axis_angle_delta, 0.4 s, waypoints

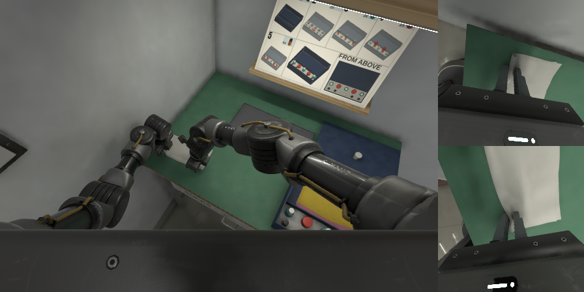R 490 97 15, 10 16 -98, 90 -43 2, 13. L 560 250 15, 9 15 -98, 90 -44 2, 14. Base. Head 0 60. Camera 115 0 819, 50 0 -86, 0 -100 0

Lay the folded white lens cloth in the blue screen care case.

right position: 0.6 -0.3 -0.2; rotation: -0.11 -0.99 0.06 0.1; gripper: 0.0
left position: 0.7 -0.2 -0.1; rotation: -0.25 -0.82 0.51 0.2; gripper: 0.7
head: 0.1 0.0
